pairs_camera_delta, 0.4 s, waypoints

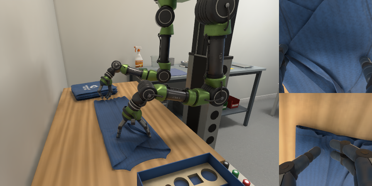R -256 26 1172, -15 96 25, 80 -3 60, 16, tips 0 -17 145, 12 16 147, -12 16 147. L -29 201 772, 5 93 36, -100 5 0, 126, tips 0 74 145, 12 -76 146, -12 -76 146. Base. Camera 1284, 0 -94 -35

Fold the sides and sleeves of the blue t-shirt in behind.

R: thumb thumb_x=+0 thumb_y=+0 thumb_z=+0 index index_x=+0 index_y=+1 index_z=+0 middle middle_x=+0 middle_y=+1 middle_z=+0 | L: position x=+7 y=-4 z=+1 rotation rx=+0.0 ry=-1.4 rz=+3.6 thumb thumb_x=+0 thumb_y=+0 thumb_z=+0 index index_x=+0 index_y=+0 index_z=+0 middle middle_x=+0 middle_y=+0 middle_z=+0 | base forward=+0 left=+0 turn_left=+0.0
